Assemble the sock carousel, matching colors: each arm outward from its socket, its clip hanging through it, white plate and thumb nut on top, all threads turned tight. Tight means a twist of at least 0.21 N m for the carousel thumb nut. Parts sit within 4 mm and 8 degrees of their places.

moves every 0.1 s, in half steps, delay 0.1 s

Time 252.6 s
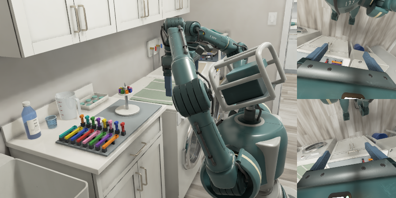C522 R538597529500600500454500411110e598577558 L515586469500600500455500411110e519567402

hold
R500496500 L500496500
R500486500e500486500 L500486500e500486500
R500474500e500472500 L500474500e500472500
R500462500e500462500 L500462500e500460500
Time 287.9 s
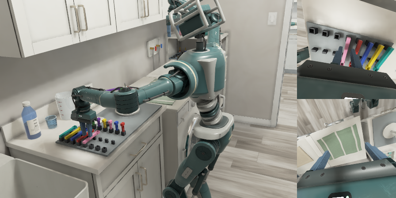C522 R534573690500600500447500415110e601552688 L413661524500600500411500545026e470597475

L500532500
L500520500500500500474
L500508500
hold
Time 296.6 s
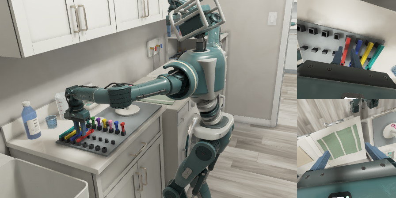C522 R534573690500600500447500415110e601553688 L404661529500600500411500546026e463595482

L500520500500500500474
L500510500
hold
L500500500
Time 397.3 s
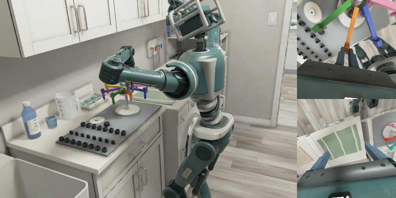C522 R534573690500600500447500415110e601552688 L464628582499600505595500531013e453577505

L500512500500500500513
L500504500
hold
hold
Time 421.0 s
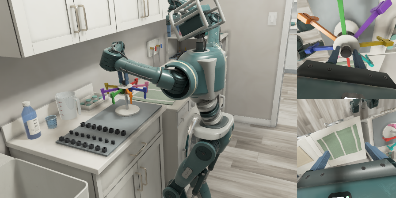C522 R534572690500600500447500415110e601552688 L454626614505600506424500565041e450571535

L500502500497378501500e514468502
L503502499496378498500
L502500501496378498500e517468512
L500500500497378497500
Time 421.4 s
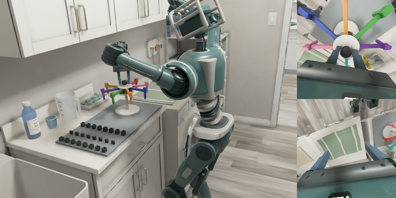C522 R534572690500600500447500415110e601552688 L454626614499600506402500482041e453564536

L500500500499378497500e520468515
L500502500499378497500
L500500500499378497500e522470519
L500500500497378497500
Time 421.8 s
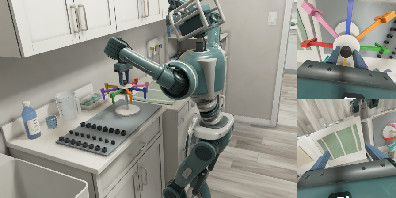C522 R534572690500600500447500415110e601552688 L454626614496600502451500413041e457558539

L500500500499378497500e521472516
L500502500501378498500
L500502500501378498500e508490506
L502502501502380496500
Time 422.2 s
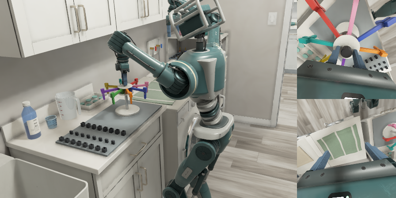C522 R534572690500600500447500415110e601552688 L454627614497600499537500407041e461552542

L502500501502384496500
L500500500501402498500e520478504
L500500500502428501460
L500500500500462500500
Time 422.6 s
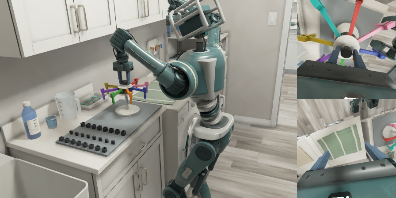C522 R534573690500600500447500415110e601553688 L454627614500600499593500463041e463550543

hold
L501500498500498500500
L501500498500504500500
L501500498500526500500
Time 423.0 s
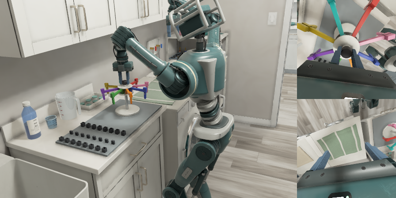C522 R534573691500600500447500415110e601553688 L454627614500600500598500480031e465549543

L500500500500552500500
L500500500500584500500e482520492
L500500500500608500500
L500500500500618500500e476528490
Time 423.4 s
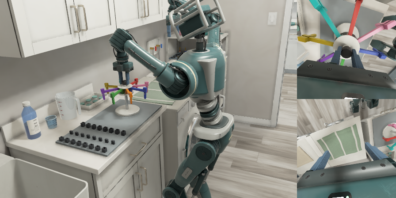C522 R534573690500600500447500415110e601553688 L454627614500600500585500447030e462551542

L500500500500620500500
L500500500500622500500e480528491
L500500500500622500500
L500500500500622500500e484526493
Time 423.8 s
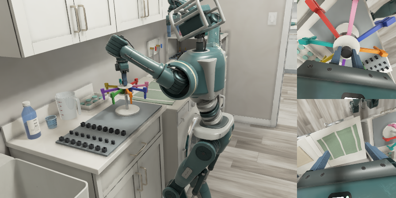C522 R534573690500600500447500415110e601553688 L454627614500600500514500401030e457558540

L500500500501622498500
L500500500500622500500e485524494
L500500500502622501500
L500500500500622500500e489522495
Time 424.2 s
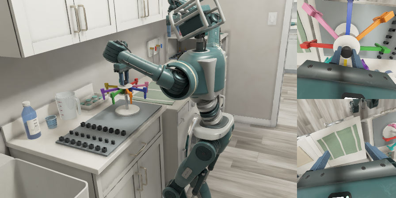C522 R534572691500600500447500415110e601553688 L454627614500600500433499426030e454563539

L500498500500622500500
L500498500501622498500e489520495
L498498499500622500500
L498498499500622500500e491520496
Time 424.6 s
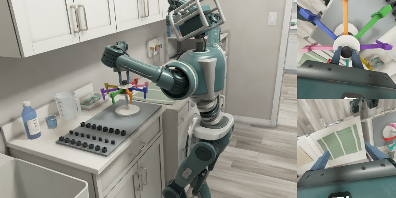C522 R534572691500600500447500415110e601552688 L454627614500600500400500506030e451568539

L498498499500622500500
L498498499500622500500e494518499
L498498499500622500500
L498498499500620500500e494516499
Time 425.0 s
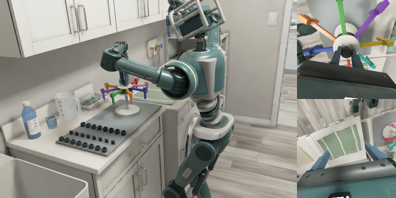C522 R534573691500600500447500415110e601553688 L454627614500600500441500581030e450573539

L498498499500622500500
L498498499500622500500e496514500
L498498499500622500500
L498498499500622500500e497510501
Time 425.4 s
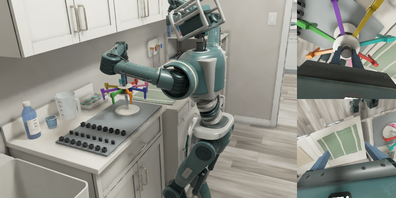C522 R534573691500600500447500415110e601552688 L454627614500600500525500597030e448577539

L498498499500618500500
L498498499500596500500
L498498499500570500500
L498498499500540500500
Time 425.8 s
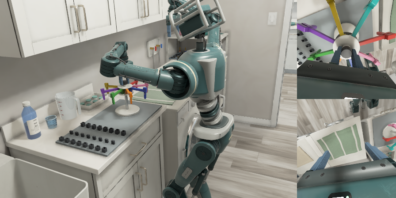C522 R534573691500600500447500415110e601552688 L454627614500600500588500548030e447580540

hold
hold
hold
L498498499500498500511
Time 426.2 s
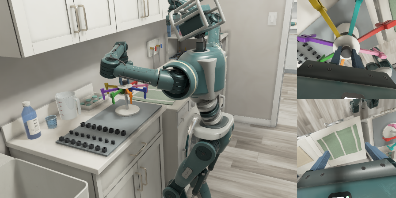C522 R534573691500600500447500415110e601552688 L454627614500600500595500532030e447581540

hold
hold
L501500498500500500500
L502500501500488500500
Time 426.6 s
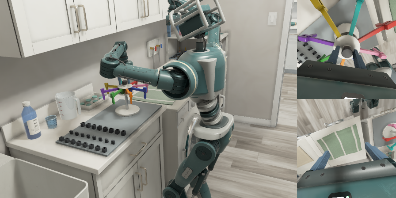C522 R534573690500600500447500415110e601552688 L454627614500600500595500532041e447581540

L502500501500464500500e503490499
L500502500500432500500
L500500500500404500500
L500500500500386500500e504484500
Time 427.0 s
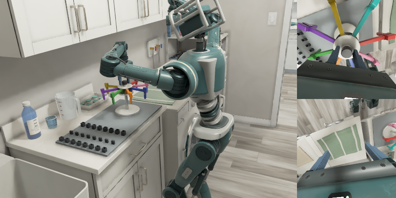C522 R534573691500600500447500415110e601553688 L454627614500600500578500563041e447579539

L500500500500380500500
L502500501500380500500e506480496
L500500500501378498500
L500500500501378498500e507480499
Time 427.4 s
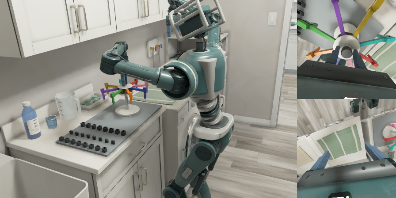C522 R534573690500600500447500415110e601553688 L454627614500600500503500600041e448576539

L500500500500378500500
L502500501498380499500
L502500501498380499500e508480501
L500500500500380500500
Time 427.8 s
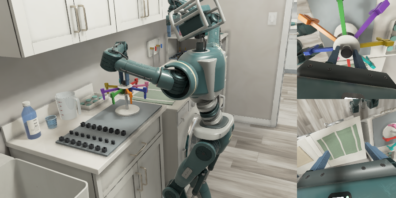C522 R534573690500600500447500415110e601553688 L454627614500600500425500566041e450573539

L500500500500378500500e509476500
L500500500501378498500
L500500500500380500500e511476500
L500500500498380499500
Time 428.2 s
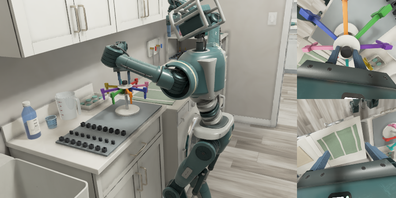C522 R534572690500600500447500415110e601552688 L454627614500600500401500484041e451568539

L500500500500380500500e514474502
L500500500500378500500
L502500501500378500500
L502500501500378500500e515472505
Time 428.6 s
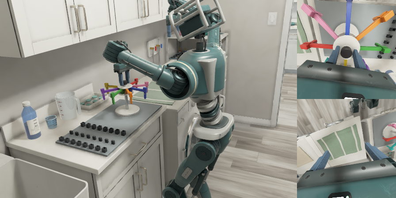C522 R534573690500600500447500415110e601553688 L454627614500600500449500414041e454563539

L500500500500380500500
L500500500500380500500e520470504
L500500500501380498500
L500500500500380500500e522470505
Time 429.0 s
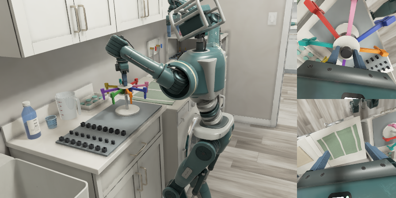C522 R534573690500600500447500415110e601553688 L454627614500600500534500406041e458557541

L500500500500380500500
L500500500500392500500e524472510
L500500500500414500500
L500500500500446500460
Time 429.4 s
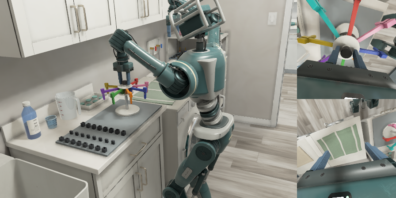C522 R534573690500600500447500415110e601553688 L454627614500600500592500460041e462551542

L500500500500476500500
L500500500
hold
hold
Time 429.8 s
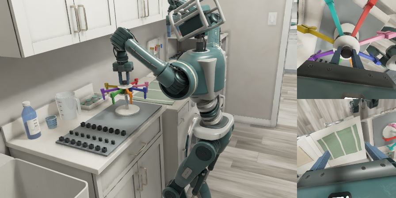C522 R534573691500600500447500415110e601553688 L454627614500600500597500476031e464550543

hold
L502500501500514500500
L502500501500538500500
L502500501500568500500e485514494
L500500500500596500500
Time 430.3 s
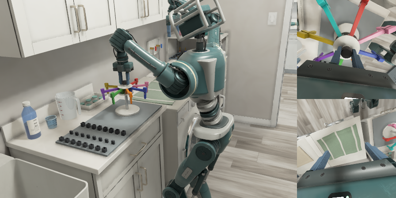C522 R534573690500600500447500415110e601553688 L454627614500600500591500459031e463551542

L500500500500614500500e478528490
L500500500500622500500
L500498500500622500500e480528491
L500498500502622501500
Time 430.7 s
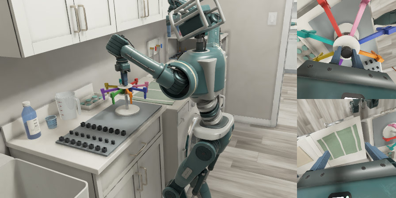C522 R534573691500600500447500415110e601553688 L454627614500600500532500405031e458556541

L500498500502622501500e484526493
L500498500500622500500
L500498500500622500500e486524496
L500498500502622501500
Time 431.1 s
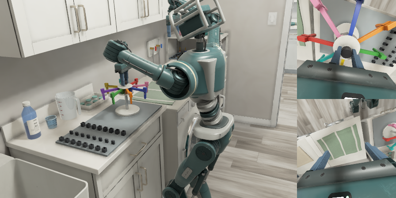C522 R534573691500600500447500415110e601553688 L454627614500600499447499415031e455562540

L500498500502622501500e488522497
L500498500500622500500
L500498500500622500500e490520498
L500498500501622498500
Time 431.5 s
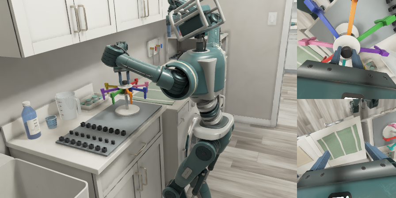C522 R534573691500600500447500415110e601553688 L454627614500600500401500487031e452567539

L500498500500622500500e492518499
L500498500500622500500
L500498500500622500500e494518499
L500498500500622500500
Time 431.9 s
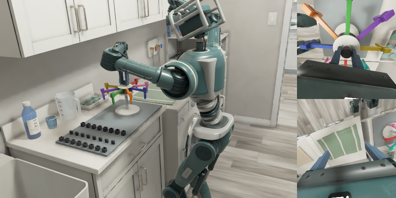C522 R534573691500600500447500415110e601552688 L454627614500600500427500569031e450572539

L500498500500622500500e494516499
L500498500500622500500
L500498500500622500500e496514500
L500498500500622500500
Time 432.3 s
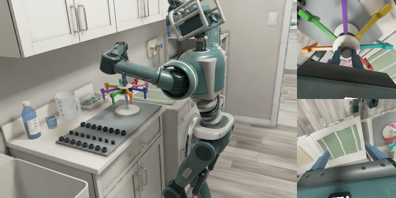C522 R534572690500600500447500415110e601552688 L454628614500600500507500600031e448576539

L500498500500622500500e496514500
L500498500500622500500
L500498500500610500500
L500498500500586500500e498508499
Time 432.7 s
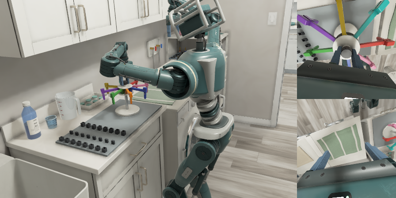C522 R534572690500600500447500415110e601552688 L454628614500600500581500558031e447579540

L500498500500554500500
L500498500500524500500
hold
hold
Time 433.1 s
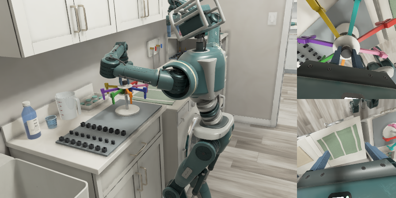C522 R534573691500600500447500415110e601552688 L454628614500600500596500529031e447581540

L500498500500500500510
hold
hold
hold
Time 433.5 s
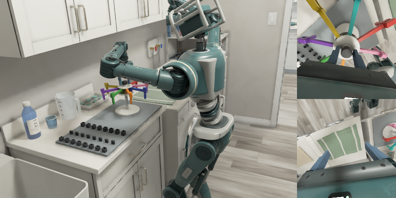C522 R534573690500600500447500415110e601552688 L454627614500600500596500529041e447580540

L500500500500496500500
L500500500500476500500
L500500500500450500500
L500500500500418500500e503488497
